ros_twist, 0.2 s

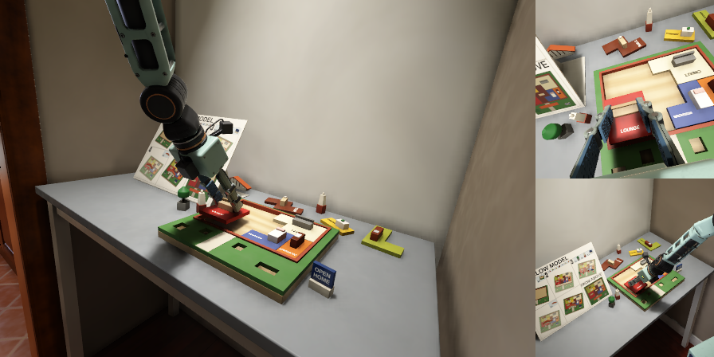R 576 124 73, 58 15 -80, 26 -97 0, 49. Base. Camera 255 -361 283, 66 71 -24, 74 -66 10

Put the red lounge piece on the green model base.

twist: {linear: {x: 0.000, y: 0.000, z: -0.021}, angular: {x: 0.00, y: 0.00, z: 0.00}}
gripper: {position: 0.039}
cmd_vel: {linear: {x: 0.000, y: 0.000}, angular: {z: 0.00}}
